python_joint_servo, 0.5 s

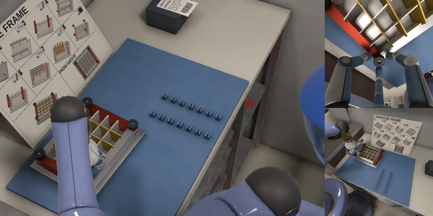R joints -62 87 -98 112 84 96 113, 482 54 876, 0 0 -100, -96 -29 0, 38, tips 0 -27 147, 23 13 146, -23 14 146. Torso joints 504. Base. Camera 6 505 1912, 31 -55 -78, -88 -48 -2
arm.servo_j([-1.077, 1.513, -1.710, 1.950, 1.463, 1.680, 1.969])
arm.gripper.move(0.038)
arm.move_thumb(0.000, -0.027, 0.147)
arm.move_index(0.023, 0.013, 0.146)
arm.move_middle(-0.023, 0.014, 0.146)
torso.move(0.504)
base.move(0.000, 0.000, 0.000)

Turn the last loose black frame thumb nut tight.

arm.servo_j([-1.088, 1.458, -1.673, 1.954, 1.425, 1.621, 0.848])
arm.move_middle(-0.024, 0.014, 0.147)
